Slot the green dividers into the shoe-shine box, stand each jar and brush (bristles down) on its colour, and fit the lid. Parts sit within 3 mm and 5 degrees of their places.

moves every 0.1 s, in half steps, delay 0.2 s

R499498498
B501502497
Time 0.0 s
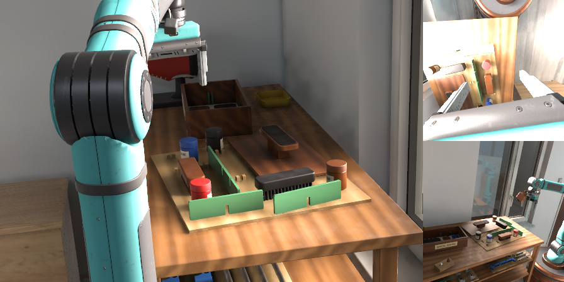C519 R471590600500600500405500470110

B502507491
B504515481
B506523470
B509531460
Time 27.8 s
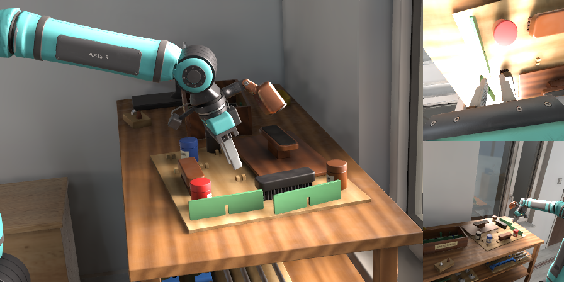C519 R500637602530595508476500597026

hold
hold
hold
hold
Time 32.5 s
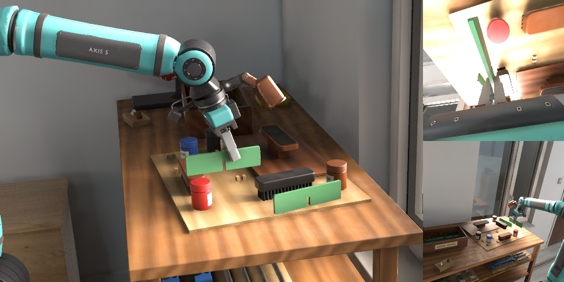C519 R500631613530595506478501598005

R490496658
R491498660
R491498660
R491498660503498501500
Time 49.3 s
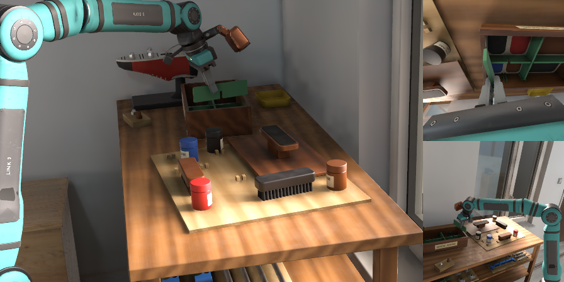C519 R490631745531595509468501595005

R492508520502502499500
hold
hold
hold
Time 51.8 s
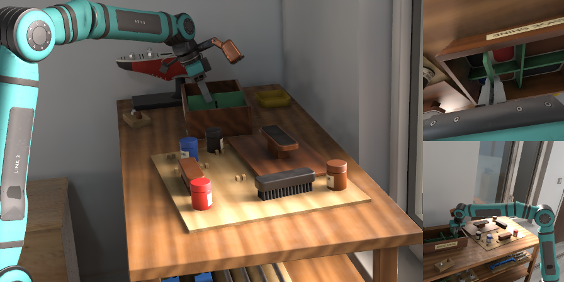C519 R487643754533594502492500600005

R499552498
R499554498
R499548498
R499536498
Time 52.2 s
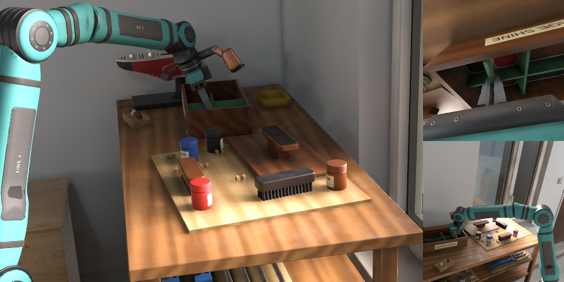C519 R487650754533594502493501600005

R501522497
hold
R500502496502500499500
hold
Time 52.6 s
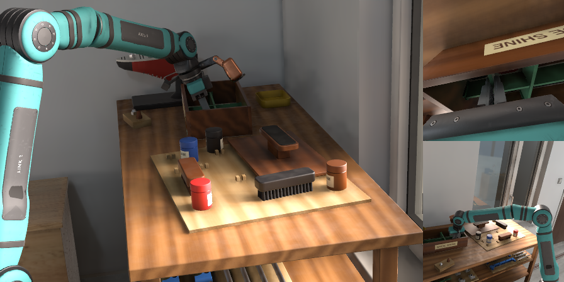C519 R487656754533595502493501600005

hold
R499498498
R499496498500500500500
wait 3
R501498497500500500540
R501498497500500500540
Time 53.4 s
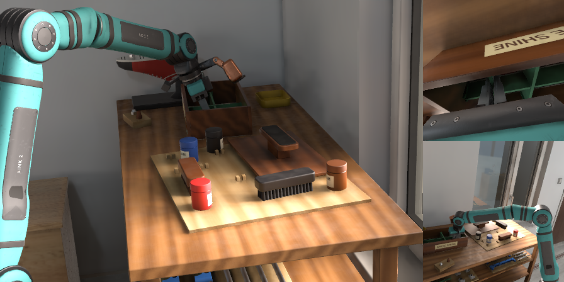C519 R487656754533595502493500600005

R501498497500500500540
R499496498500500500529
hold
hold
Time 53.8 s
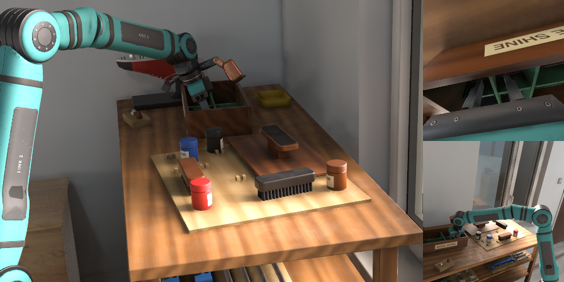C519 R487656754532595502493500600060

hold
hold
R499478498
R500454496
R500418496
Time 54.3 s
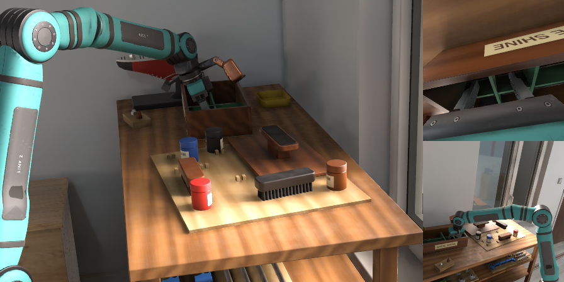C519 R487655754532595502493500600066

R499394494
R501388479502492499500
R502400454500484500500
R504424418500474500500
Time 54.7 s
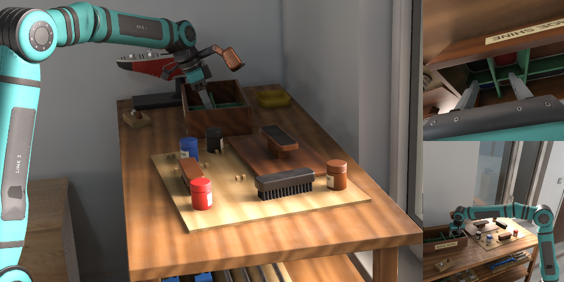C519 R487642754533595502492500600066

R509448386500466500500
R509468364501460502500
R509482353501456502500
R509492349499456503500
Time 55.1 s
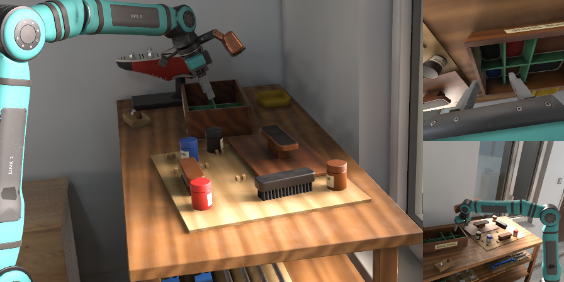C519 R488633740532595507477500597066

R509498351498456501500
R508504356498458501500
R507508368500460500500
R504514394500470500500
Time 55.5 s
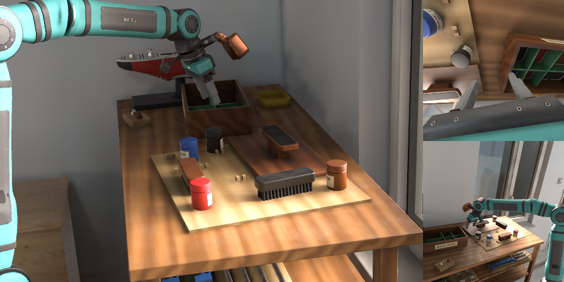C519 R489632717528595514455500589066

R502518423500478500500
R502516454
hold
hold
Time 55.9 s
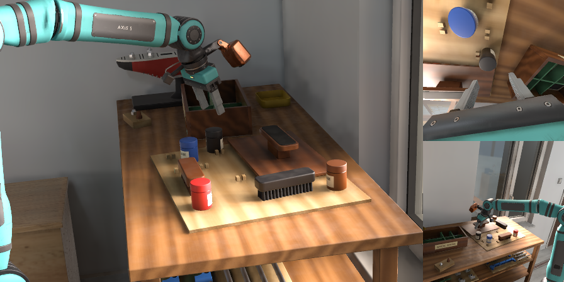C519 R490635704526595518443500582066

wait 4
R497498499
R496498500
hold
hold
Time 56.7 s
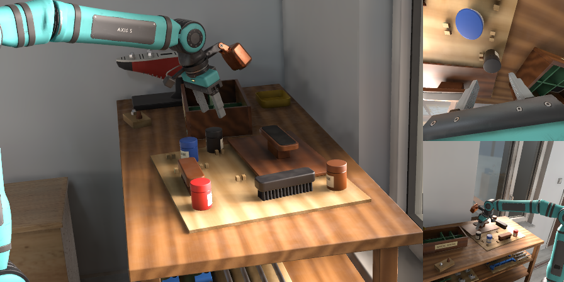C519 R490636702525595518442500582066

hold
hold
R499522498
R499546498
R498568496
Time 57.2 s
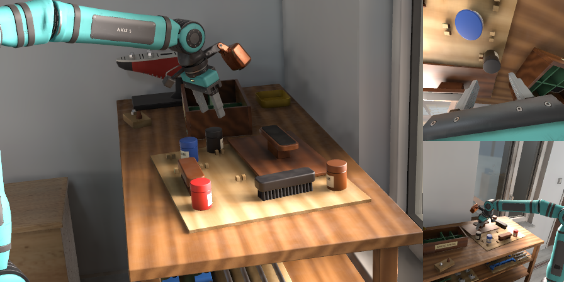C519 R490636703525595518442500582066

R499572498
R496562497
R497544499
R497526499
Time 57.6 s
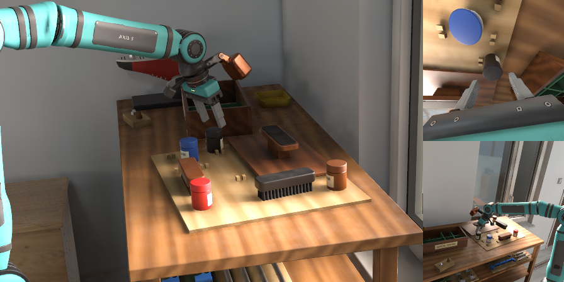C519 R490645702525595518442500582066

hold
R499504498
hold
hold
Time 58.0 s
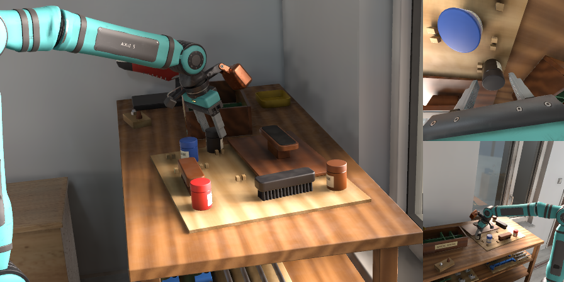C519 R490650702525595518442500582066

hold
R497498499500500500472
hold
hold
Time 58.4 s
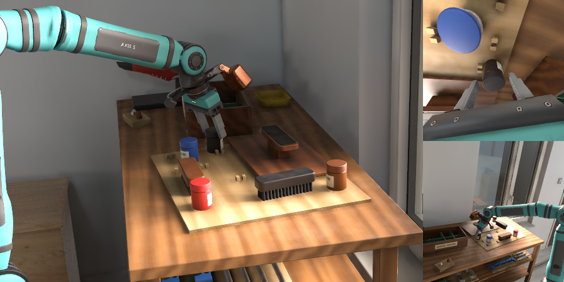C519 R490650702525595518442500582053

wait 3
R500476500500500500490
R500450500
R500410500
R497382499500498500500
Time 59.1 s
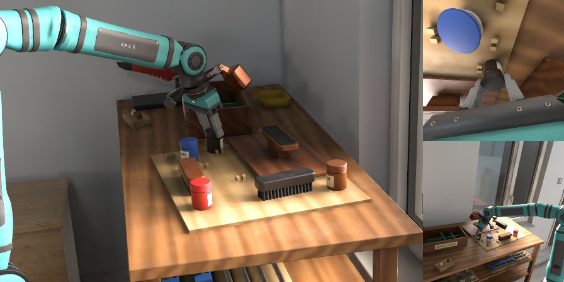C519 R490649702525595518442500582045

R496382506500486500500
R494398516500472500500
R493426532500458500500
R492450544500452500500
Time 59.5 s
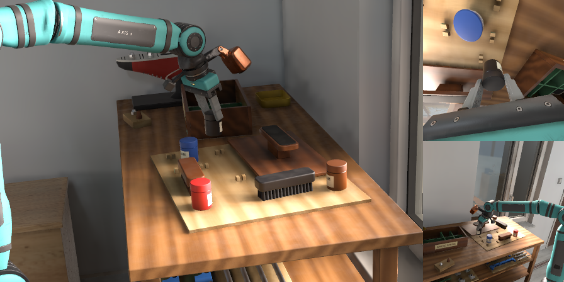C519 R489633703525595519440500580045

R488466553500448500500
R487476555500446500500
R486482558502446499500
R485486561503446501500
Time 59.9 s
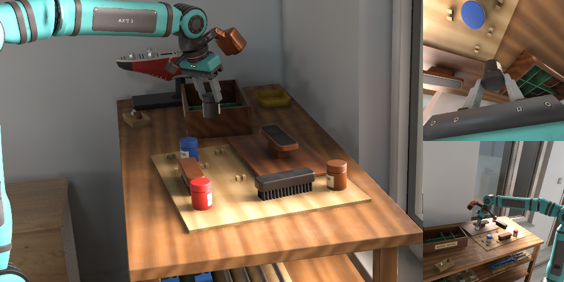C519 R488626709519595524422500563045

R485490561503446501500
R485492561501446502500
R487496560500446500500
R487496560500446500500
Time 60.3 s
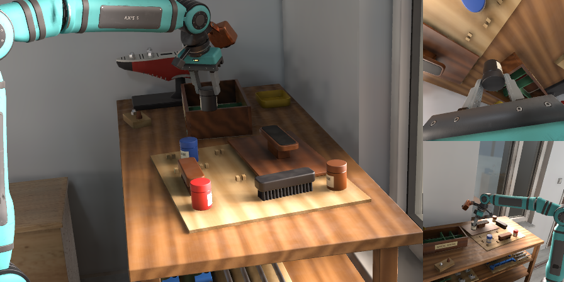C519 R487624718512595529408500538045

R487498560500446500500
R485498561503446501500
R484500559501448502500
R486500558503448501500
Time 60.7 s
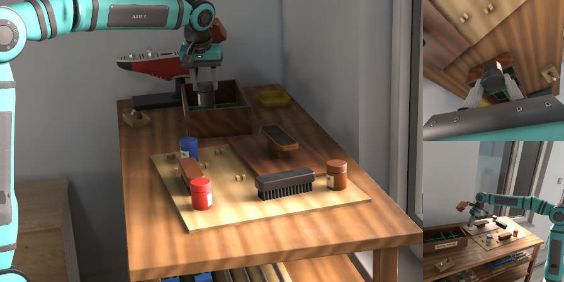C519 R485624728503595530401500510045

R486502558500448500500
R487504555502448499500
R487506551500452500500
R489508541501458502500
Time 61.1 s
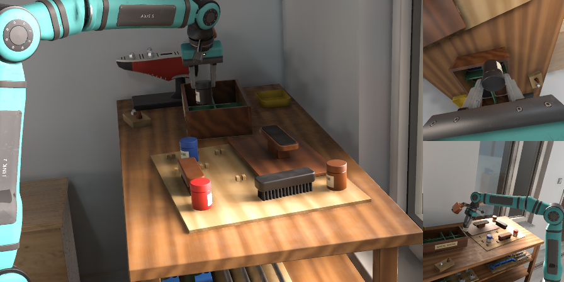C519 R483624737495595530401500483045

R491512531501468502500
R494514523500476500500
R496510515
R497506508
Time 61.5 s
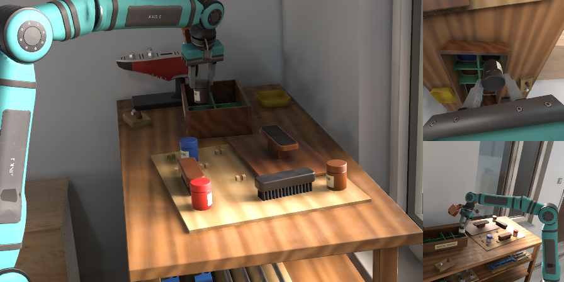C519 R482626743488595529407500462045

hold
hold
hold
R499518498
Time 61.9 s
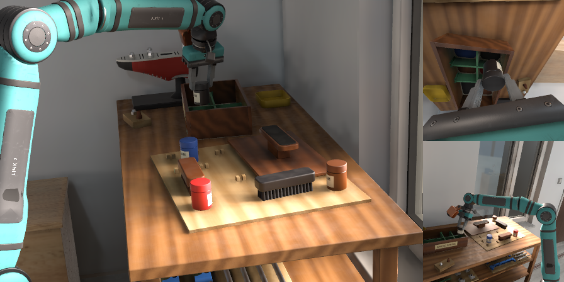C519 R482628745487595528409500458045

R499538498
R499560498
R499572498
R498576496
R496576497
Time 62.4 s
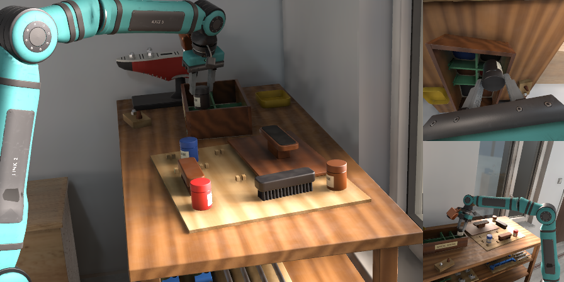C519 R482634745487595528409500458045

R496564497
R499552498
R499536498
R499524498
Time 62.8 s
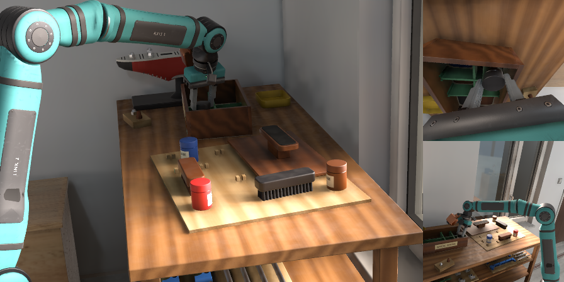C519 R481645745487595528409500458045

R499514498
hold
hold
hold
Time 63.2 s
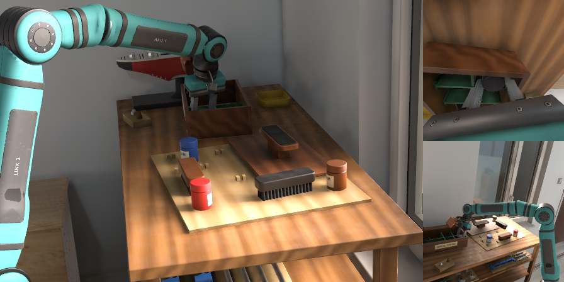C519 R481649745487595528409500458045

R499500498500500500510
R499500498500500500505
hold
hold
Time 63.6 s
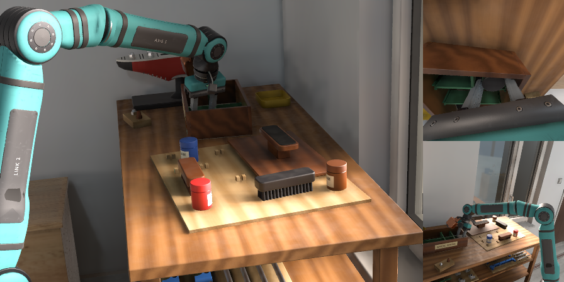C519 R481650745487595528409500458054

hold
hold
R499476498
R499452498
R497424495500502500500
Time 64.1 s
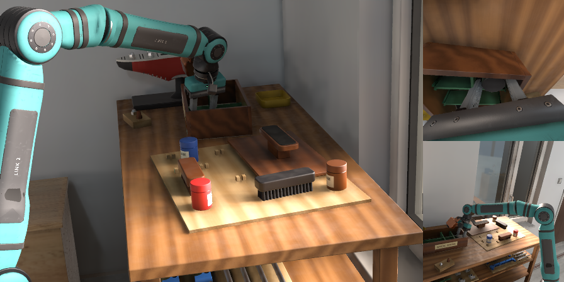C519 R481650745487595528409500458050

R498410487500508500500
R495418467500520500500
R491436444500534500500
R487456424500544500500
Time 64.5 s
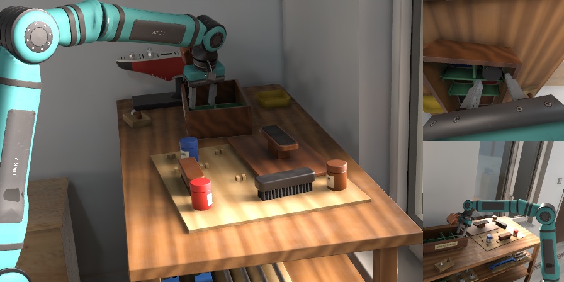C519 R481638744488595528408500461050

R486470413500550500500
R487482406500552500500
R488488403500554500500
R486492402500554500500
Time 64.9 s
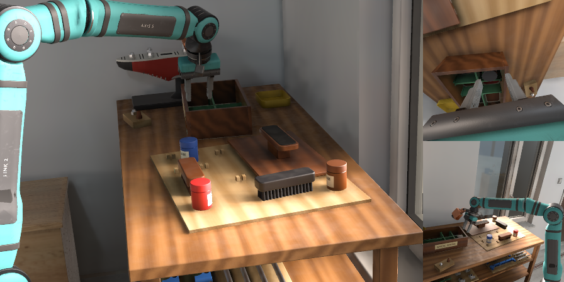C519 R479633732494595531401499484050

R486494402499554498500
R486496402499552498500
R485498401499552498500
R485498401500552500500
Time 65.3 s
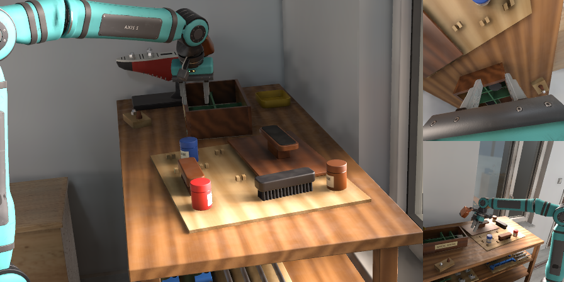C519 R477632717503595531401500512050

R485500401500554500500
R485500401498554501500
R486502402497552499500
R487504404497550499500
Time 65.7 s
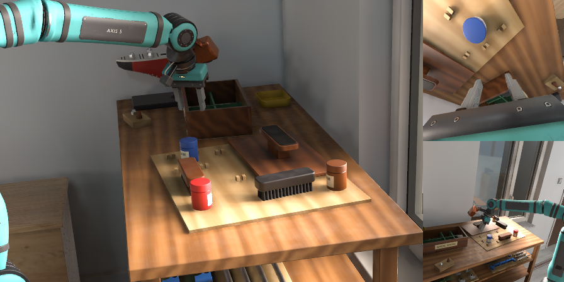C519 R475632703511595529408499539050

R486510411499546498500
R488514426500538500500
R491516444500526500500
R494514465498516501500
